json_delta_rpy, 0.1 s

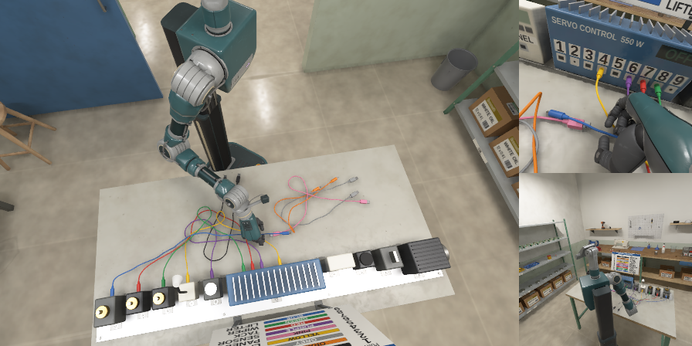R 415 -355 20, 34 23 -91, 57 -82 0, 5, tips 17 33 106, 18 62 108, 6 44 74, -10 40 66, -21 39 59. Base. Camera 497 -543 1142, -19 34 -92, 86 50 1

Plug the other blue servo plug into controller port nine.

{"arm": {"position": {"x": 6.4, "y": 0.6, "z": -0.7}, "grip": 0.06}}
